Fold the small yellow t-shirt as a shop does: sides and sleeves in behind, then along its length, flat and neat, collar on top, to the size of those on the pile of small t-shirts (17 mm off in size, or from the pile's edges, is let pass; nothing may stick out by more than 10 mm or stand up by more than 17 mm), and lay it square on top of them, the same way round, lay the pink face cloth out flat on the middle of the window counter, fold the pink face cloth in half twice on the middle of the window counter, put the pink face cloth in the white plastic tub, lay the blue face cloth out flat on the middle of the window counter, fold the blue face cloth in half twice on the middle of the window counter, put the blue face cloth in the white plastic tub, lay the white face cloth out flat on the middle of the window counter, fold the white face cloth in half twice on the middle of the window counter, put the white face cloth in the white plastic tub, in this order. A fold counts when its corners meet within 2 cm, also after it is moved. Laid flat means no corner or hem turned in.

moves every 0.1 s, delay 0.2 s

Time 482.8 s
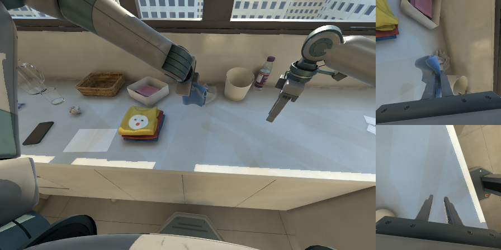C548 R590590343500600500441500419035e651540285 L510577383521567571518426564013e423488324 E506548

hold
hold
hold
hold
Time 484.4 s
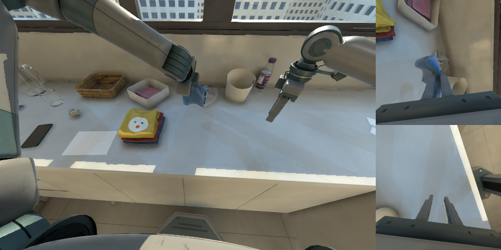C548 R590591343500600500441500419035e651541287 L510577384521567572518425564013e423488325 E506548

hold
hold
hold
hold
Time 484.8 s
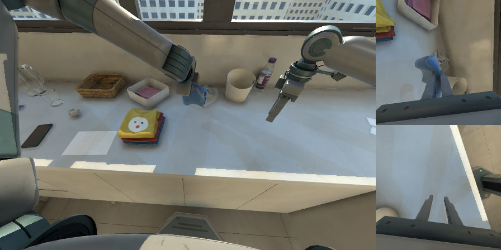C548 R590591343500600500441500419035e651541287 L510577384521567572518425564013e423488325 E506548

hold
hold
L495498507500501500500
L491497516501502500500
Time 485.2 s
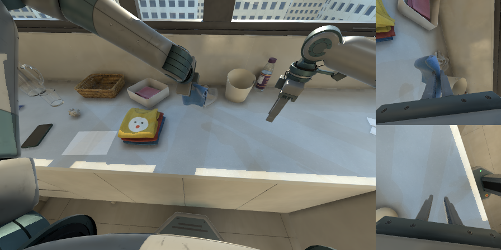C548 R590591343500600500441500419035e651541287 L510577384521567572518425564013e423488325 E506548

L487497525501503500500
L485496529501503499500
L483496533501503499500e475520506
L481495536502504499500e473524507
